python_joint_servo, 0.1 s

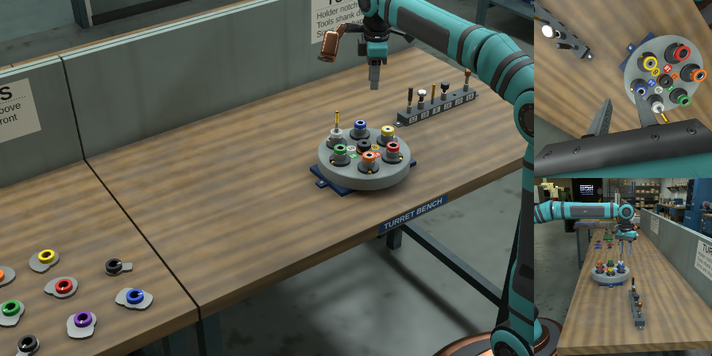R joints -2 3 87 0 90 -58, 684 27 194, 0 1 -100, -87 50 0, 39. Base. Camera -675 1038 1102, 72 -37 -59, -47 -88 -3
arm.servo_j([-0.041, 0.045, 1.520, 0.006, 1.569, -1.008])
arm.gripper.move(0.039)
base.move(0.000, 0.000, 0.000)

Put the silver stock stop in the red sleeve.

arm.servo_j([0.061, 0.067, 1.527, 0.000, 1.541, -1.110])
